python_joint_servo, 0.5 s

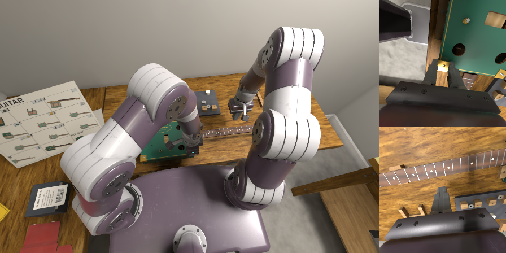R joints 16 21 33 103 0 23 -16, 393 -284 107, 0 0 -100, 0 100 0, 0. L joints -49 26 33 109 -1 13 -39, 266 -51 70, 0 1 -100, 100 1 0, 27. Torso joints 800. Base. Camera 6 -11 788, 47 -6 -88, -14 -99 0
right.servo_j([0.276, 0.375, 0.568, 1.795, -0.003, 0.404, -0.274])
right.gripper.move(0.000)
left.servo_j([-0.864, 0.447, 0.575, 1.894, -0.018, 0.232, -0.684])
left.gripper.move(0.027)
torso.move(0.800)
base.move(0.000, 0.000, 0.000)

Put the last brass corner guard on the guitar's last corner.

right.servo_j([0.276, 0.375, 0.567, 1.794, -0.003, 0.405, -0.274])
left.servo_j([-0.864, 0.452, 0.577, 1.890, -0.022, 0.230, -0.680])
left.gripper.move(0.000)
